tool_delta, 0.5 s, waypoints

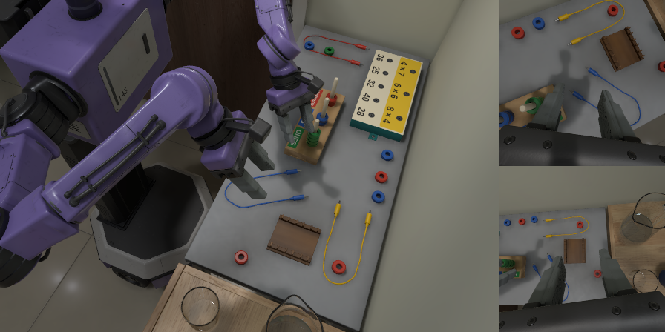R 27 619 362, 54 83 -15, -27 0 -96, 48. L 127 795 594, 28 86 -42, -84 0 -55, 48. Camera 974, 1 85 53, 100 -1 0

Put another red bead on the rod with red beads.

R500500500500500500500 L537670611490502516500
